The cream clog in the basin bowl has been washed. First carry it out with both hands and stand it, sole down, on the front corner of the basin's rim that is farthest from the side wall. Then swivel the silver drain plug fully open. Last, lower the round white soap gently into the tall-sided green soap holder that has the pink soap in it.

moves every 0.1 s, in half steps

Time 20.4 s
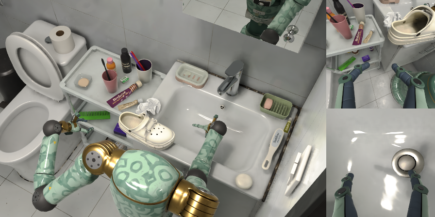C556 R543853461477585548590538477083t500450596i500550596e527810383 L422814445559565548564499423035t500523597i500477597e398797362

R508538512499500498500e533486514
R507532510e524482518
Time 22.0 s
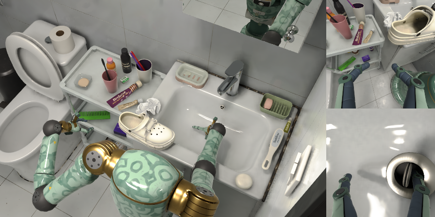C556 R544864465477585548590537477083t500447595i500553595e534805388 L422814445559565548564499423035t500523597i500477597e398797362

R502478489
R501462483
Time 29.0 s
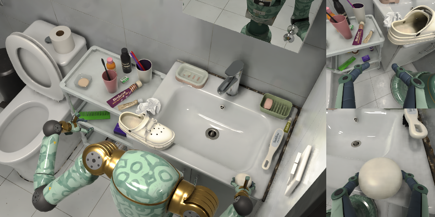C556 R574829390520561576597499475059t500464597i500534597e518822321 L422814445559565548564499423035t500523597i500477597e398797363

R509472511500502500500
R514464522500506500500
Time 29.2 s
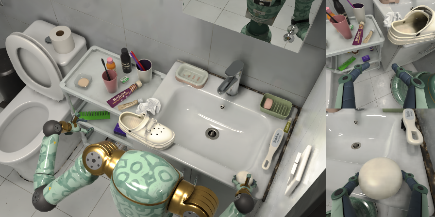C556 R575827391520561576597499474059t500464597i500534597e520822322 L422814445559565548564499423035t500523597i500477597e398797363

R521458539500512500500
R530458557500516500500
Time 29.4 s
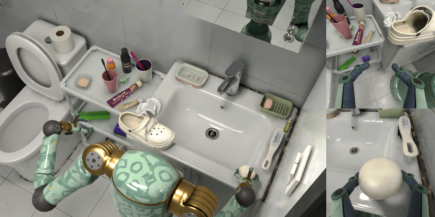C556 R578821397525561575595499469059t500464597i500534597e523824327 L422814445559565548564499423035t500523597i500477597e398797363

R540462572500520500500
R546466580501524502500
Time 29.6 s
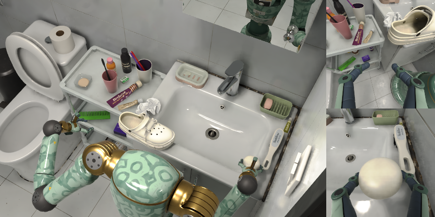C556 R583817405531561573592500461059t500464597i500534597e528825337 L422814445559565548564499423035t500523597i500477597e398797363

R546466584501524502500
R546466587500524500500
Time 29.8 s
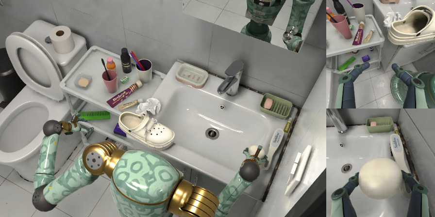C556 R588814415537561570588500453059t500464597i500534597e533824348 L422814445559565548564499423035t500523597i500477597e398797363

R546466587500526500500 L501498497
R546466584500526500500
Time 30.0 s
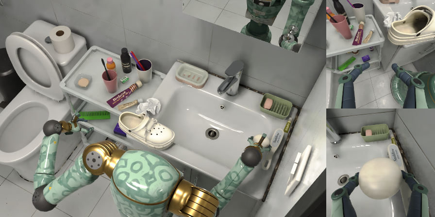C556 R593810425544562566583500445059t500464597i500534597e537822359 L422814445559565548564499423035t500523597i500477597e398797363

R546466584500526500500
R546466584500524500500
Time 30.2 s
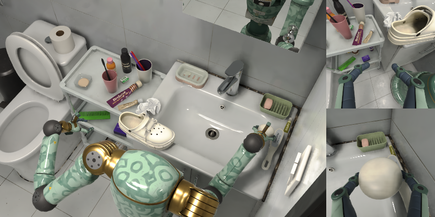C556 R597808432548562562579500439059t500464597i500534597e540817369 L422814445559565548564499423035t500523597i500477597e398797362

R546466584500524500500
R546466584502526499500
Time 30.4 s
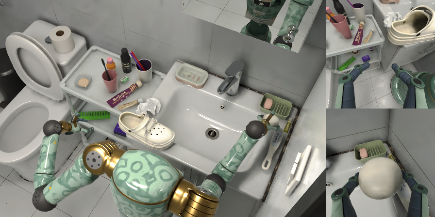C556 R603804441554562557573500432059t500464597i500534597e543811378 L422814445559565548564499423035t500523597i500477597e398797362

R546466584502526499500
R545468583500524500500
